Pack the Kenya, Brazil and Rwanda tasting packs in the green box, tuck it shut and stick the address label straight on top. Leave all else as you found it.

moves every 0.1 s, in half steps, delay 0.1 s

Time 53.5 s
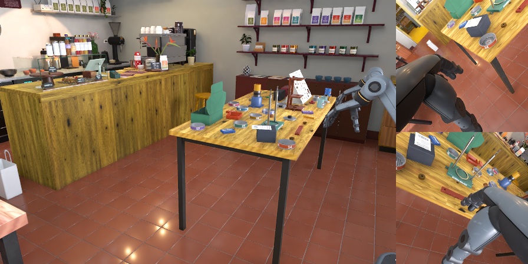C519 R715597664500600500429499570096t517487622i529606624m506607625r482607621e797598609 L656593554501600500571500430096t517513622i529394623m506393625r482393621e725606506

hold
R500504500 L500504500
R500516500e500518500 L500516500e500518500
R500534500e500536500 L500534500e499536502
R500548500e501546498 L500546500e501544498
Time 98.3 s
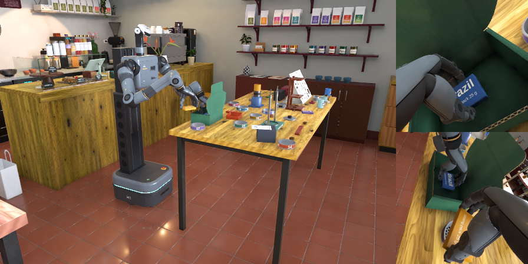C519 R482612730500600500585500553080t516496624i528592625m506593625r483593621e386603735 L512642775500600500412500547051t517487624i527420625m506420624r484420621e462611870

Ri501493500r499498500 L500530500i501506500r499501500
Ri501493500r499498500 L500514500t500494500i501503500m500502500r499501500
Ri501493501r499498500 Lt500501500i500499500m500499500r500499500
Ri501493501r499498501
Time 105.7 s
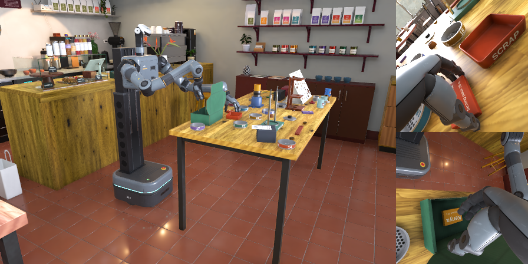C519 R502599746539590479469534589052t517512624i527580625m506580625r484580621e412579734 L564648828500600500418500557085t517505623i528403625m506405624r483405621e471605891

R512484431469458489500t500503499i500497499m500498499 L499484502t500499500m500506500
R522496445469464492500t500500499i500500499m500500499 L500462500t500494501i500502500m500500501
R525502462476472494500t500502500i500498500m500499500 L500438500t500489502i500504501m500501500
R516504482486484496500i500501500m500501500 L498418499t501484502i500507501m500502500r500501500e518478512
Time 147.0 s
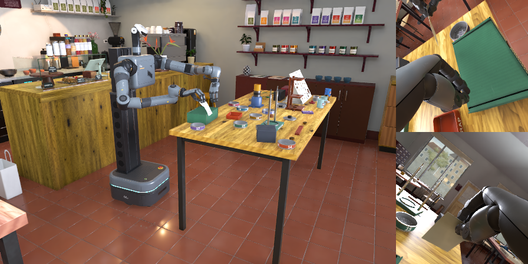C519 R506604740567568471563427474000t516542622i524554623m506555624r487549620e373611743 L525619794509598518521480596000t516459623i524448624m506449624r487448621e482569883

R497508618496504488500e519538555
R497508618496504488500e520534556 Lt501498499
R497508615497502491500e522530558
R497506603497502491500e519522551
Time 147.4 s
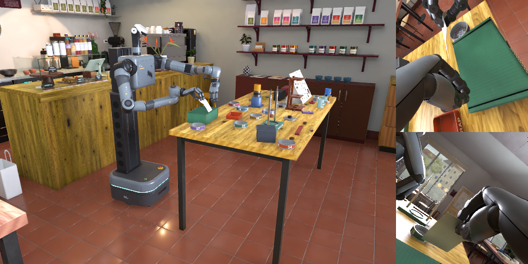C519 R505606766572561467556421475000t516542622i524554623m506555624r487549620e377618755 L525619794509598518521480596000t516459623i524448624m506449624r487448621e482569883

R497504584498502492500e519516541
R497502548
R499502516
hold
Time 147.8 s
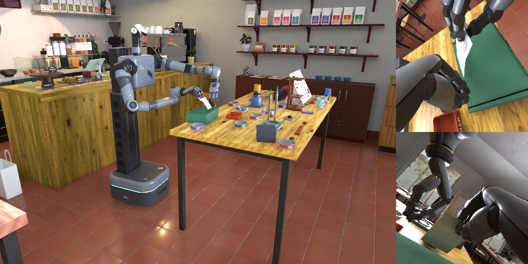C519 R505606780574558465552418475000t516542622i524554623m506555624r487549620e380620761 L525619795509598518521480596000t516460623i524448624m506449624r487448621e482569883

hold
hold
hold
R499516502498502499500t502517493i499487494m500492496
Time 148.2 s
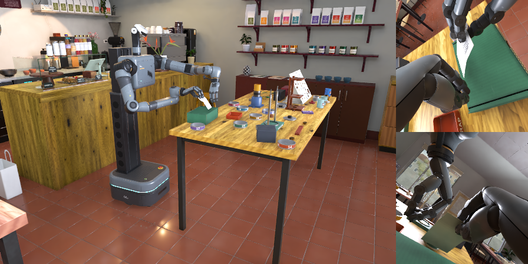C519 R505606780574558466552418475000t516542622i524554623m506555624r487549620e380620761 L525619794509598518521480596000t516460623i524448624m506449624r487448621e482569883

R496532502498504499500t504527487i498481491m500489495r500498499
R488538507498504499500t504528486
R478536512
R473538511t505527486i498481490m500489494
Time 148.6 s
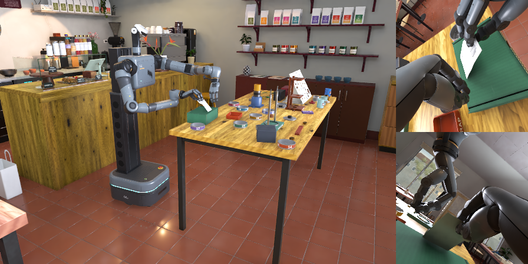C519 R502614782574557463551418475000t516543622i524553623m506555625r487548620e377622762 L525619794509598518521480596000t516460623i524448624m506449624r487448621e482569883

R476540511 L494500494
R483542508m500488494 L476512467500502500500
R487538506 L457524438500506500500t501497500
R492524502 L450530427500506500500
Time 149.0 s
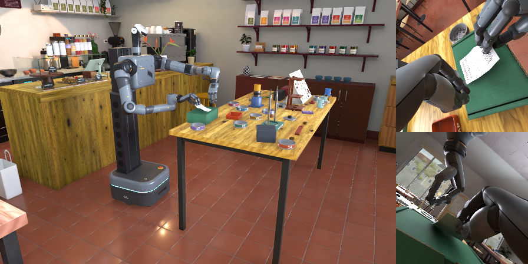C519 R498622784574557463551418475000t516543622i524553623m506555625r487547619e373623763 L520622788509598518523480595000t516460623i524448624m506449624r487448621e481570879

L452532430500506500500
R500500500 L470536459
Rt504521491i499485493m500491496 L488538482
R502498501t501507498i500495498m500497499 L498538496
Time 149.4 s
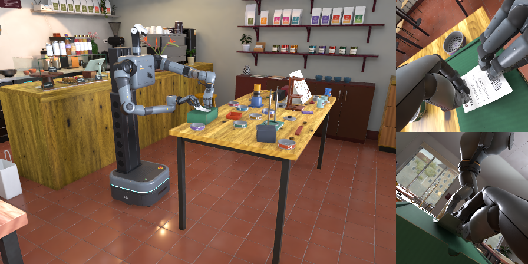C519 R498623783574557463551418475000t516543622i524554623m506555625r487547619e373623763 L513629778510598518525480595000t516459623i524448624m506449624r487448621e479573871

R503496499t500499500i500501500m500501500r500501500 L502530501
R503496499t500499500i500501500m500502500r500502500 L502526504
R506498499t500498500i500502500m500502500r500503500
R506498499t500498500i500502500m500503500r500503500 Lt501496498i500498501
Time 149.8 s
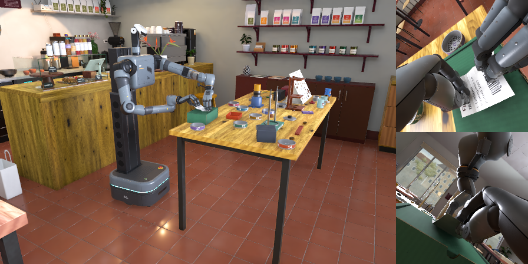C519 R498622783574557463551418475000t516541623i524556624m506557625r487549619e373623763 L512630777510598517525481595000t516462624i524453623m506450624r487448621e478574870

R506498499t500493500i501506500m500506500r499508501 L505524508
R507498497t500484500i501512501m500510500r499513501 Lt501496498i500497501
R507498497t501480500i501513501m500511500r498518501
R506498499t501481500i501508501 Lt501496499
